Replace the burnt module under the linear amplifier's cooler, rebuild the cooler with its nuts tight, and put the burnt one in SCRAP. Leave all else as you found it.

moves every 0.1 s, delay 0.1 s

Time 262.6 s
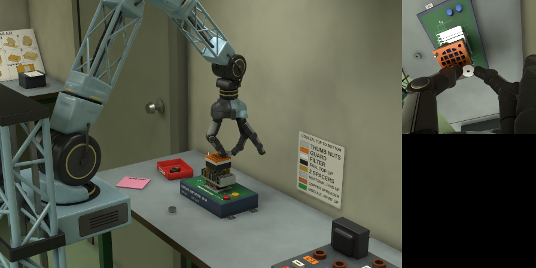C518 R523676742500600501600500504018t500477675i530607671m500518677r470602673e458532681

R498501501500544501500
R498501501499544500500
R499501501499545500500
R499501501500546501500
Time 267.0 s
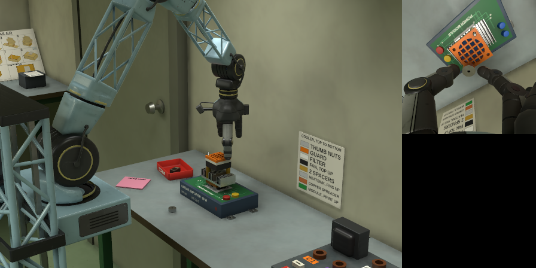C518 R523676743500600500490500600033t500470676i530625657m500526678r470623659e470533669

R500500500500454500500
R500500500500454500500
R500500500500453500500
R500500499500453500500
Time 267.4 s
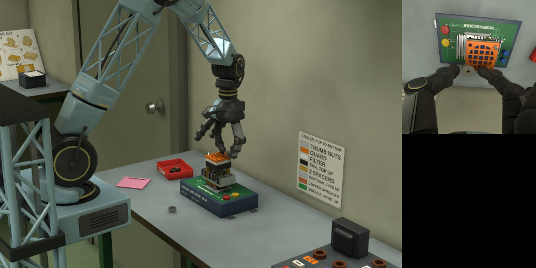C518 R522676743500600500434500575033t500470676i530625657m500526678r470623659e474535665

R500500499500453500500
R500500500500453500500
R500500500500453500500
R500500500500453500500
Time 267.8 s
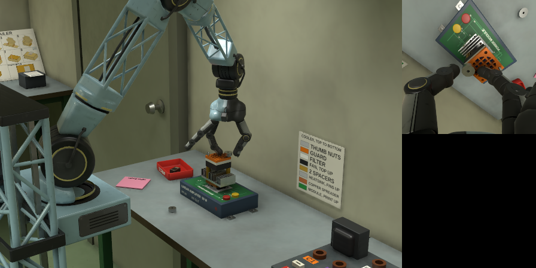C518 R522676742500600500400500504033t500470676i530625657m500526678r470623659e482538658

R500500499500453500500
R500500500500455499500t500502500m500499500r500502498
R501500500500462499500t500506500m500496500
R500500499500471500500t500505500
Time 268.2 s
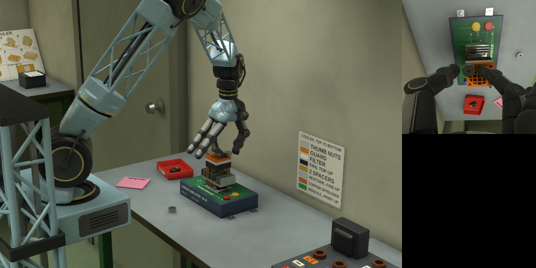C518 R523676742500600500421500439032t500471676i530625657m500526678r470622659e489541653

R500500500500484500500t500505500m500496500
R500500500500497500500t500505500m500496500
R499500500500511500500t500505500m500496500
R499499500500524500500t500500499m500495500
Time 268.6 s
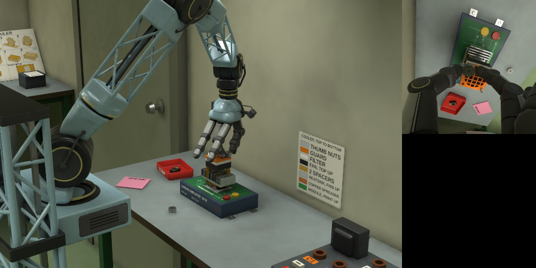C518 R523676742500600500433500426022t500477676i530625657m500521678r470622659e490542652

R499499500500536500500t500505498i500498502m500493498r500502498
R500499500500543500500t500511496i500493506m500486494r500498502
R500500500500546501500t500516494i500493506m500479491r500494505
R500499500500547501500i500492506r500492506
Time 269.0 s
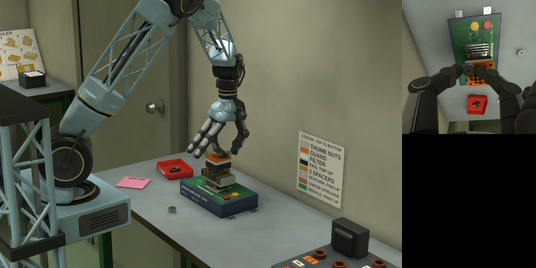C518 R523676742500600500404500473019t500477676i530621660m500519678r470620661e483538657

R500499500500547500500t500516494i500492506r500492506
R499499500500546500500i500492506r500494504
R499499500500546500500i500492505
R500499500500547500500i500492505
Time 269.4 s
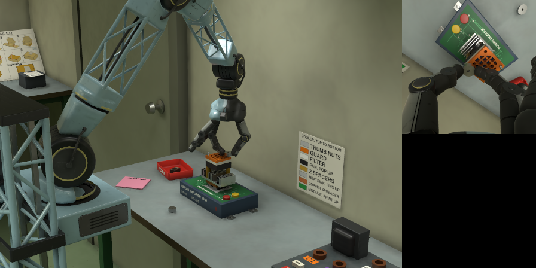C518 R523676742500600500410500543019t500478676i530612667m500519678r470607671e477535663

R499499500500547500500i500492505r500503498
R499499500500546500500i500492505
R500499500500546500500t500515495i500492504r500504498
R500499501500547500500
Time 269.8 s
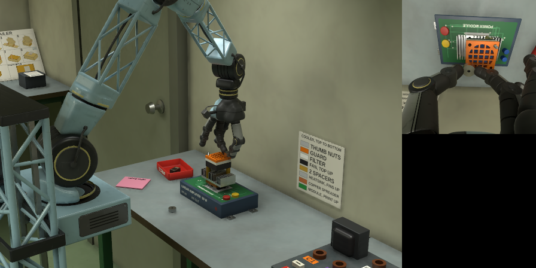C518 R523676742500600500460500592019t500478676i530602673m500520678r470605672e471534668

R499499501500547500500
R499499500500546500500i500496501m500479491r500499500
R500499500500546500500
R500499501500547500500i500498501r500496502
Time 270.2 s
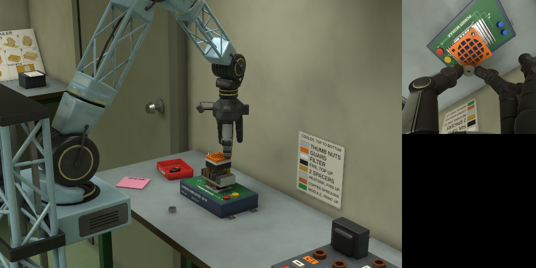C518 R523676742500600500521500598019t500478676i530596675m500519678r470607671e467533672

R500499500500547500500r500495503
R500499500501546500500r500494503
R500500501501546500500
R500499500500547500500
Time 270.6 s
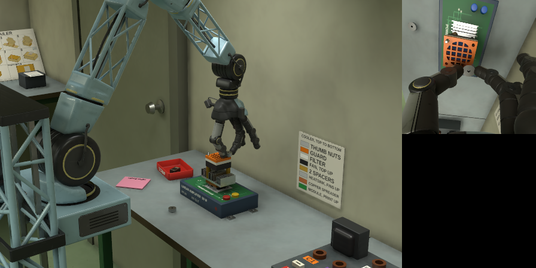C518 R523676742500600500580500560019t500478676i530595676m500519678r470601674e462532677

R500499500500547500500r500497501
R500500501500546500500
R500499500500546500500r500496501
R500500500500547500500
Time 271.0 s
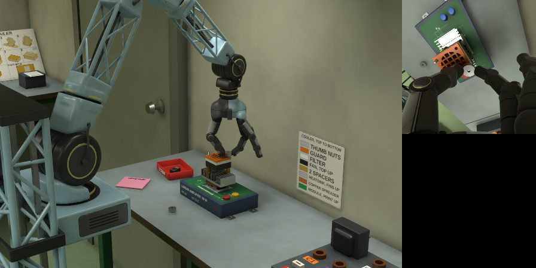C518 R523676742500600500599500485018t500478676i530594676m500519678r470597675e456532683

R500500500500547500500
R500500500500547500500
R500500500500546500500
R500500500500546500500
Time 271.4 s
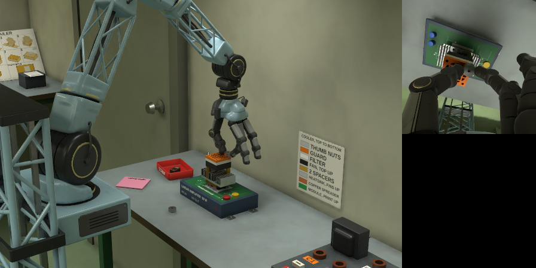C518 R523676742500600500564500423018t500478676i530594676m500520678r470594676e451533688

R500500500500547500500e491502510
R500500500500547500500
R500500500500546501500
R499500500500546501500t500512496m500482493
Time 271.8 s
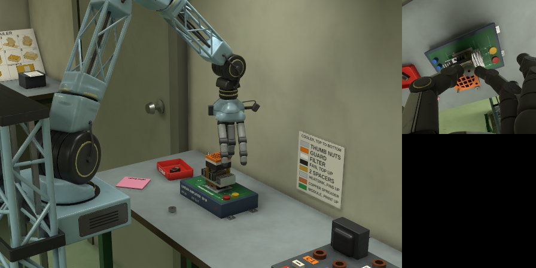C518 R523676742500600501508500400018t500478676i530594676m500520678r470594676e448534691

R499500500499547500500t500505498m500492497
R499500500499547500500t500499500m500499500
R500500500500536500500m500501500
R500500499500517500500
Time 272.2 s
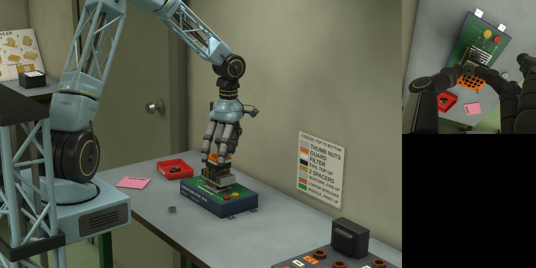C518 R522676743500600500435500424021t500477676i530594676m500521678r470594676e442536698

Rt500499500m500501500
Rt500498500i500502499m500502500r500502499
Rt500494500i500509496m500506500r500509496
Ri500519490m500505500r500516492
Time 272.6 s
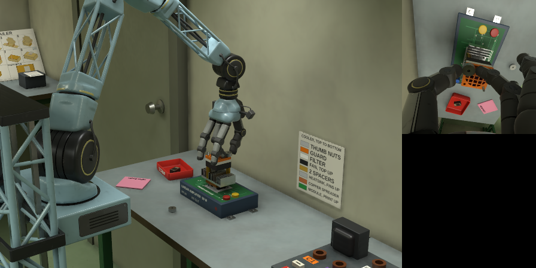C518 R522676742500600500429500430024t500475676i530595676m500522678r470595676e442536699

R500500500i500519489m500503500r500517490
R500500500500498500500t500499500i500515490r500516489
R500500500500488500500i500510492r500513490
R500500500500477500500i500508493r500509493
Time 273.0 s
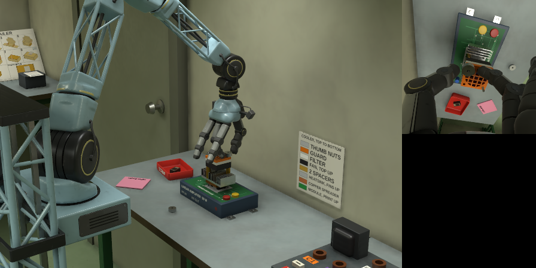C518 R522676742500600500430500429034t500470676i530615665m500527678r470613666e442536698

R500499500500465500500r500506496
R500499500500456500500r500504498
R500499500500454500500r500502498
R500500500500454500500i500505496
